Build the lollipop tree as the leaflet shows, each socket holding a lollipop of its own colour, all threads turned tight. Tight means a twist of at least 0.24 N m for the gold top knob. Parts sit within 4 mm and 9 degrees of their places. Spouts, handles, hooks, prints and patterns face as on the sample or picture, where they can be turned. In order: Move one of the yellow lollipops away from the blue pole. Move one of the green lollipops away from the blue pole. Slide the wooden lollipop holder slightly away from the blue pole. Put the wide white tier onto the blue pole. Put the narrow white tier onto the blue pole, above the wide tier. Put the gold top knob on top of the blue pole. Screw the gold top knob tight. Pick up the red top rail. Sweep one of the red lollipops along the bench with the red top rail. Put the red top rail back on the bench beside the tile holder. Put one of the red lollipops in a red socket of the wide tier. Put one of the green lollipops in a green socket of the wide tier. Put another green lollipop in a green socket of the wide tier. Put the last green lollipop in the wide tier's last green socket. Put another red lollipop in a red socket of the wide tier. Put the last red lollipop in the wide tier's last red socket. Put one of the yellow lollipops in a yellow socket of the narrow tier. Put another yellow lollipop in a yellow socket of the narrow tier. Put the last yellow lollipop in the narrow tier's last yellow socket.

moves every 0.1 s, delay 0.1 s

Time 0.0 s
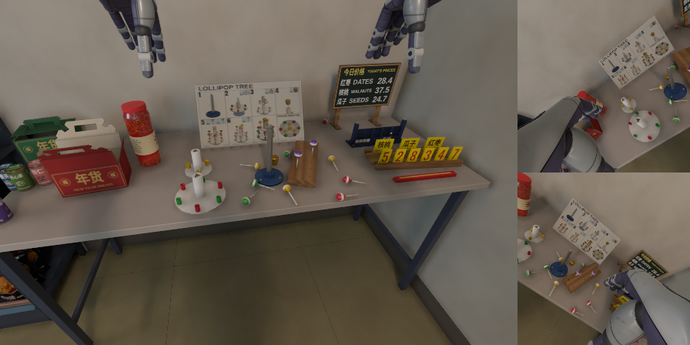C535 R560519366500600500483500599096t515488623i521606624m504606625r487607622l472604602e610523298 L456520365500600500517500401096t515512623i521394624m504394625r487393622l472396602e410515290 E490536

hold
R500498500 L500498500
R500491500e500491500 L500492500e500491500
R500483500e500483500 L500483500e500483500
R500476499e499477500 L500476499e501477500
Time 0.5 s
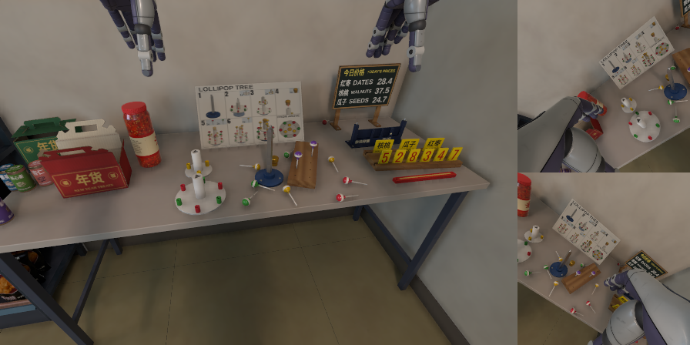C535 R560518366500600500483500599096t515488623i521606624m504606625r487607622l472604602e610524298 L456520365500600500517500401096t515512623i521394624m504394625r487393622l472396602e410515289 E490536

R500473499e498476501 L500473499e503476500
R500475500e498476501 L500475500e502477500
R500479501e500478500 L500478501e500478500
R500480501e501479500 L500480501e499479500
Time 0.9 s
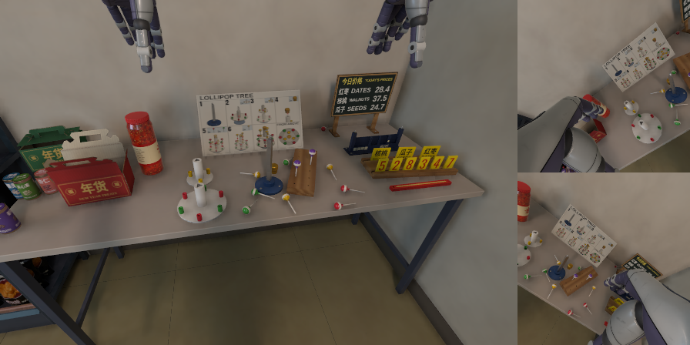C535 R560517366500600500483500599096t515488623i521606624m504606625r487607622l472604602e609523299 L456518365500600500517500401096t515512623i521394624m504394625r487393622l472396602e411515290 E490536

R500479500e500478500 L500478500e499478500
R500480500e501479500 L500480500e499479500
R500485499e503483499 L500485500e497482500
R500493500e502491500
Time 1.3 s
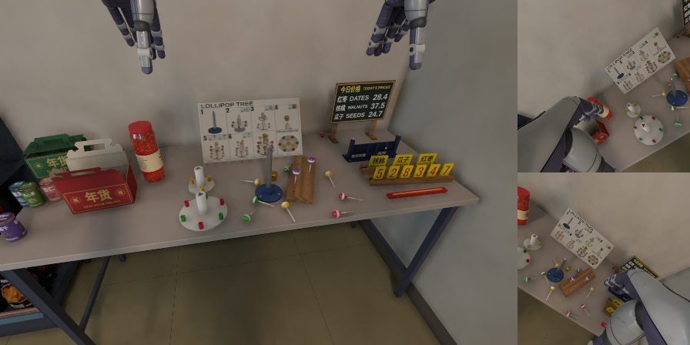C535 R560518366500600500483500599096t515488623i521606624m504606625r487607622l472604602e610524299 L456519365500600500517500401096t515512623i521394624m504394625r487393622l472396602e410515290 E490536

Re501497500 L500499500
hold
hold
hold
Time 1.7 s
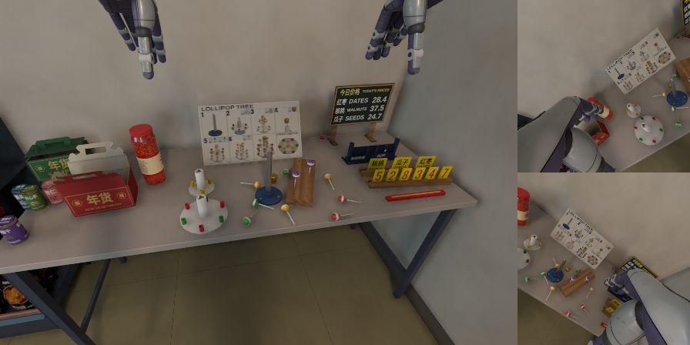C535 R560519366500600500483500599096t515488623i521606624m504606625r487607622l472604602e610524298 L456520365500600500517500401096t515512623i521394624m504394625r487393622l472396602e409515290 E490536

B501500501
B506500508
B517500521
B531500537
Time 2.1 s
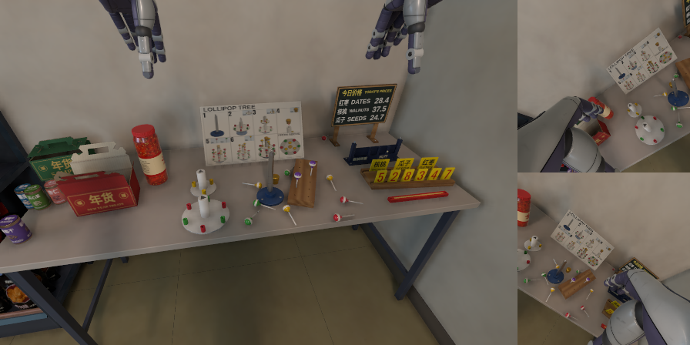C535 R560519366500600500483500599096t515488623i521606624m504606625r487607622l472604602e610524298 L456520365500600500517500401096t515512623i521394624m504394625r487393622l472396602e410515291 E490536

B543499551
B552496562
B559494570
B563491575
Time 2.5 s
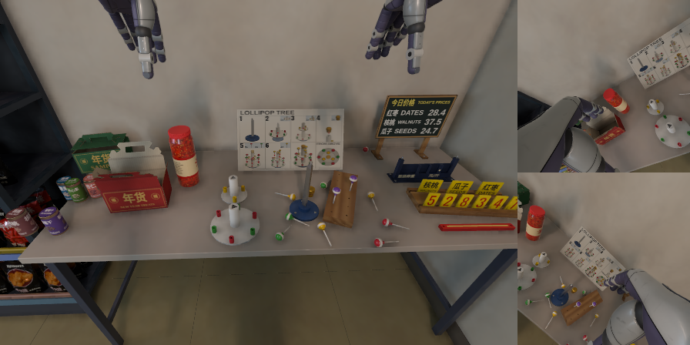C535 R560519366500600500483500599096t515488623i521606624m504606625r487607622l472604602e613523292 L456520365500600500517500402096t515512623i521394624m504394625r487393622l472396602e412515289 E490536

B561487574
B557485571
B551484565
B541484553
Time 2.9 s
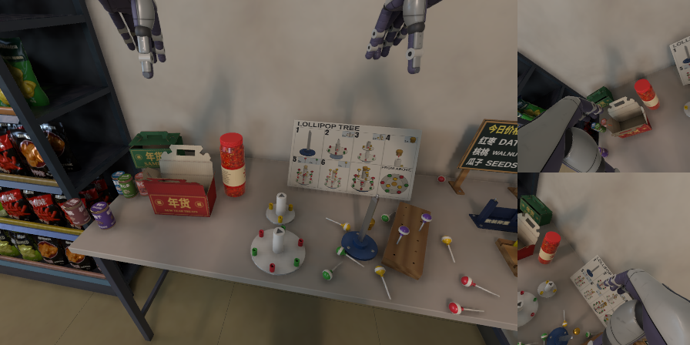C535 R560519366500600499483501599096t515488623i521606624m504606625r487607622l472604602e612523293 L456520365500600500517500401096t515512623i521394624m504394625r487393622l472396602e411515288 E490536

B531487542
B520491527
B508496511
hold
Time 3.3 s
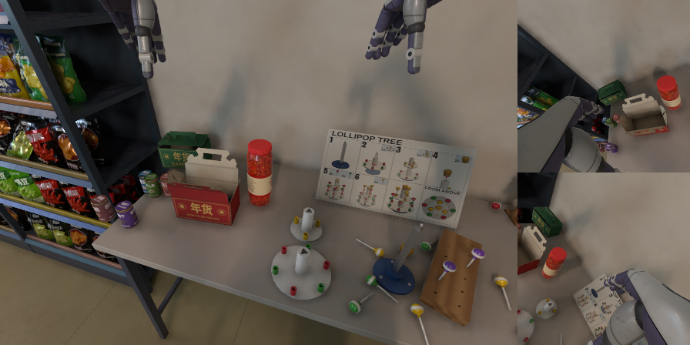C535 R560519366500600499483501599096t515488623i521606624m504606625r487607622l472604602e611523297 L456521365500600500517500401096t515512623i521394624m504394625r487393622l472396602e410514288 E490536

hold
hold
hold
hold
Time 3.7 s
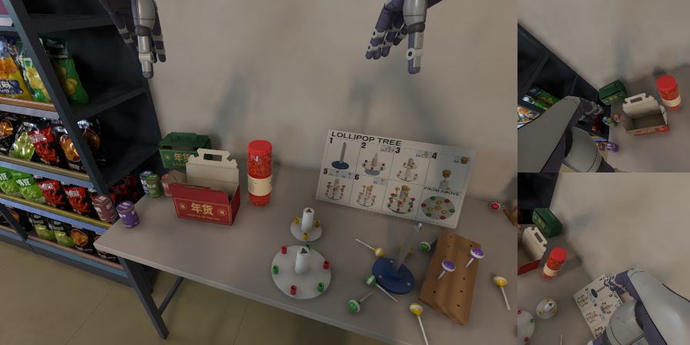C535 R560519366500600500483500599096t515488623i521606624m504606625r487607622l472604602e610524299 L456520365500600500517500401096t515512623i521394624m504394625r487393622l472396602e409515290 E490536

hold
hold
hold
hold
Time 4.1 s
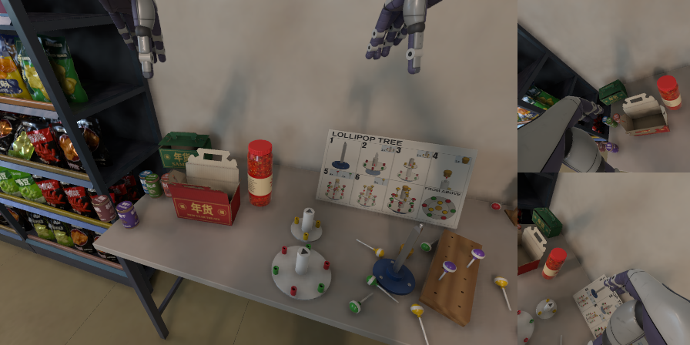C535 R560519366500600500483500599096t515488623i521606624m504606625r487607622l472604602e610523298 L456520365500600500517500401096t515512623i521394624m504394625r487393622l472396602e410515290 E490536

hold
E492501
E468505
E434511
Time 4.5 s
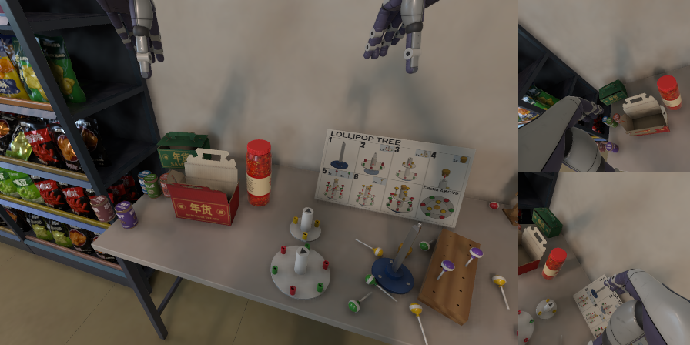C535 R557519367500600500481500598096t515488623i521606624m504606625r487607622l472604602e609523300 L454520364500600500519500402096t515512623i521394624m504394625r487393622l472396602e409514288 E489536

E403516
E385519
E387518
E409515
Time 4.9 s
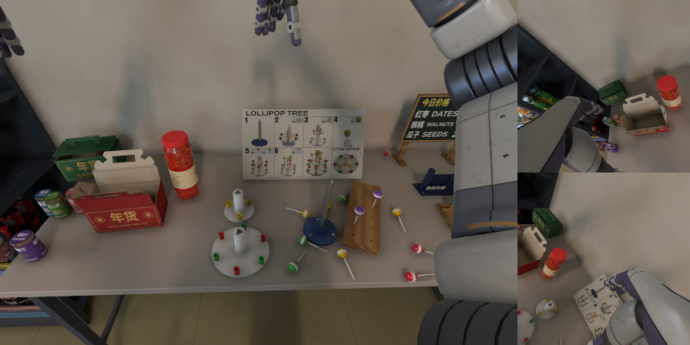C539 R500518379500600500446500584096t515488623i521606624m504606625r487607622l472604602e573522337 L405519337500600500555500416096t515512623i521394624m504394625r487393622l472396602e392513250 E466539

E443509
hold
hold
hold
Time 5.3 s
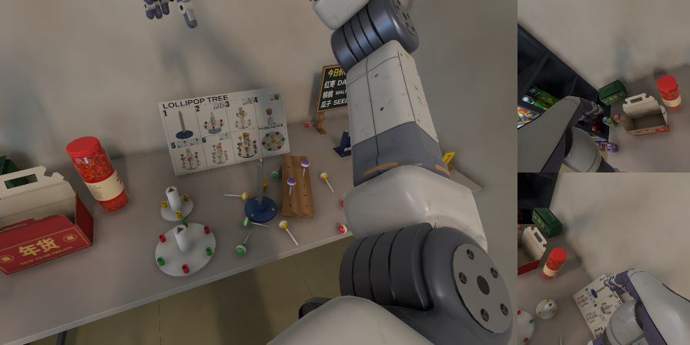C541 R463517375500600500426500568096t515488623i521606624m504606625r487607622l472604602e544521352 L381518310500600500574500432096t515512623i521394624m504394625r487393622l472396602e390512223 E452542

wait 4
R499501499
R497502498498500501500
R495503496496500503500
R492504494493501505500
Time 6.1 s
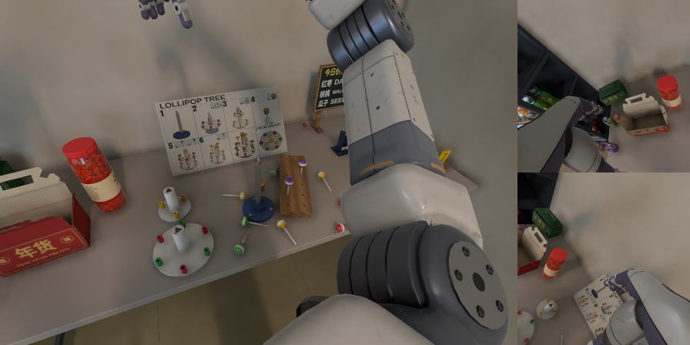C541 R461517374499600499426500567096t515488623i521606624m504606625r487607622l472604602e543521353 L380518310500600500574500433096t515512623i521394624m504394625r487393622l472396602e390512222 E452542

R490506491491501506500
R487507489488502507500e501504501
R485507486486502508500e503505501
R484507484483503510500e503506502
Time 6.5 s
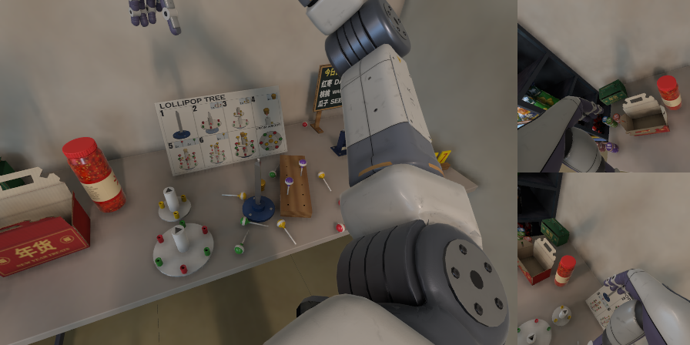C541 R457519370491599487427503568096t515488623i521606624m504606625r487607622l472604602e543523353 L380518310500600500574500433096t515512623i521394624m504394625r487393622l472396602e390512222 E452542

R482507481480503510500
R481506480477504510500
R480503477473505511500
R481501476470506511500e503511503
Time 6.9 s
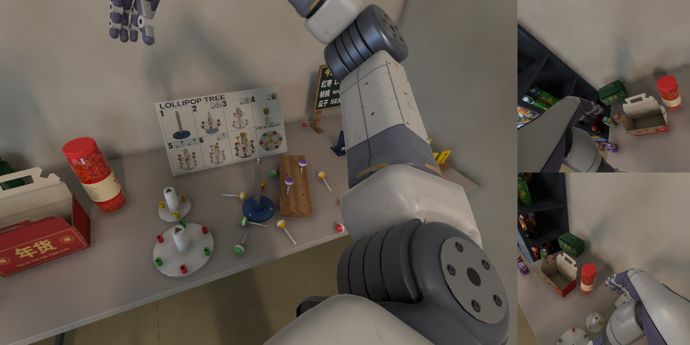C541 R448522361476589461429512570096t515488623i521606624m504606625r487607622l472604602e543527354 L380518310500600500574500433096t515512623i521394624m504394625r487393622l472396602e390512222 E452542

R482498476467507510500e505510502
R484495477463508508500
R485491478459509507500
R485487481455510506500
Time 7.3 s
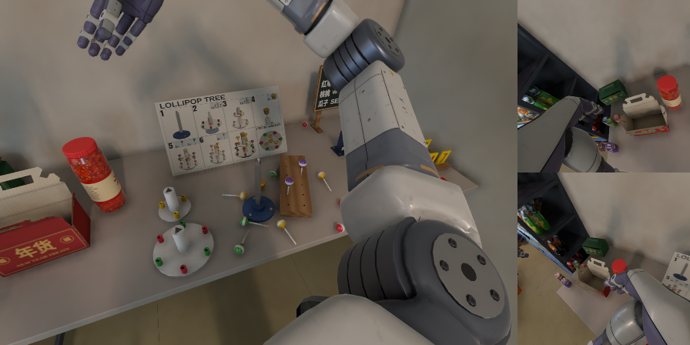C541 R440520350460558429433534566096t515488623i521606624m504606625r487607622l472604602e544531356 L380518310500600500574500433096t515512623i521394624m504394625r487393622l472396602e390512222 E452542

R486484485451510504500e506515502
R489482492448509501500e505515502
R491481499445509499500e505516502
R493481506442508496500e507516501
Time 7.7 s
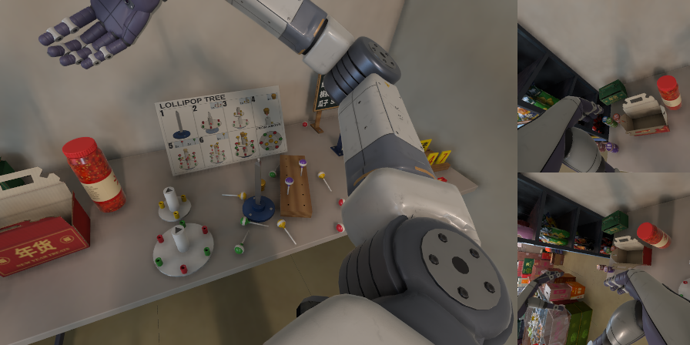C541 R434511343446499416438568539096t515488623i521606624m504606625r487607622l472604602e545538357 L380518310500600500574500433096t515512623i521394624m504394625r487393622l472396602e390512222 E452542

R494483514439507494500
R494487523436506492500
R495493530433505490500
R496500537431503489500
